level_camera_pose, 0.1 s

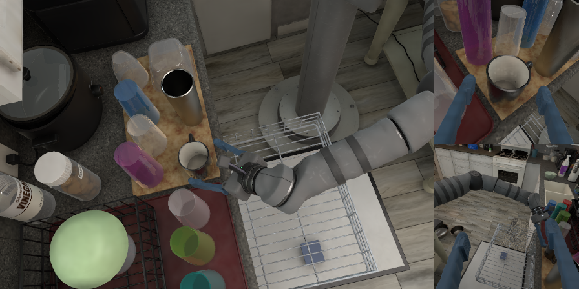R -4 488 626, 39 38 -84, -84 -24 -49, 124. L -135 816 276, -70 57 43, 52 0 85, 102. Camera 1834, -13 92 37, 99 14 0
R499622406539538416416476451124 L466704319430557543552500585102

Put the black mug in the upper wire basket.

L459710324429556543552500586102
